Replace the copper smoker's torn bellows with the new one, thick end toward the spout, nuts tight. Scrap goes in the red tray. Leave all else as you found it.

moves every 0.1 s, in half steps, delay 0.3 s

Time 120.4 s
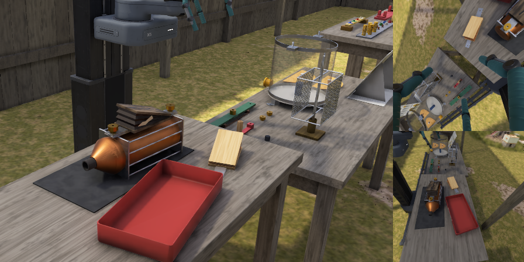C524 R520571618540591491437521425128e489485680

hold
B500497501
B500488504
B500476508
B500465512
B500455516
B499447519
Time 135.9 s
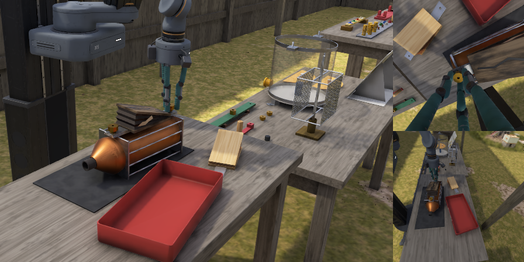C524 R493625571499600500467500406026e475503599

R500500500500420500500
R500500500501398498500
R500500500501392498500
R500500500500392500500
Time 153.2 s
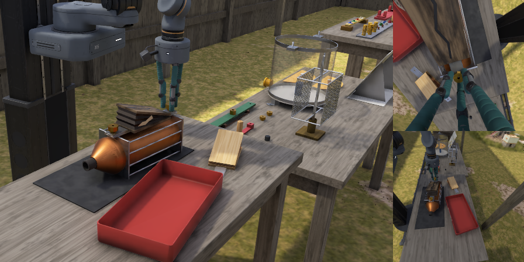C524 R493624571500600500401500510025e477496589

R499500497500494500500
hold
hold
R500500500500502500510
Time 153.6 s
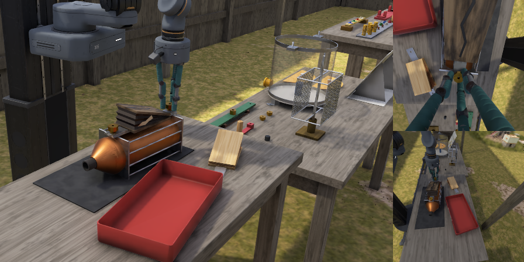C524 R493624571500600500402500479025e477496588

hold
hold
hold
hold
hold
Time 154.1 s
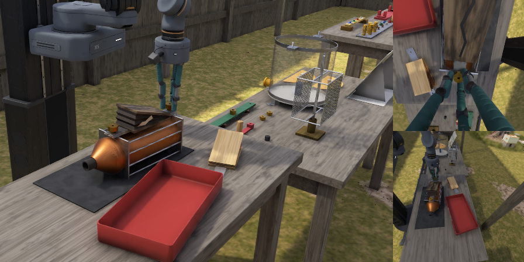C524 R493624571500600500402500480025e477496588

hold
hold
R500500500500502500500
R500500500500520500500
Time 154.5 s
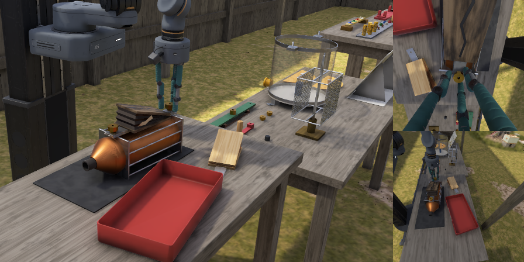C524 R493624571500600500402500480035e477496588

R500500500500544500500
R500500500500576500500
R500500500500604500500
R500500500500614500500
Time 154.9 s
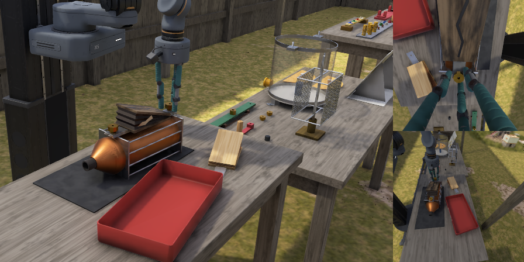C524 R493624571500600500400500491035e477496588

R500500500500616500500
R500500500500616500500
R500500500500616500500e498510519
R500500500499616502500
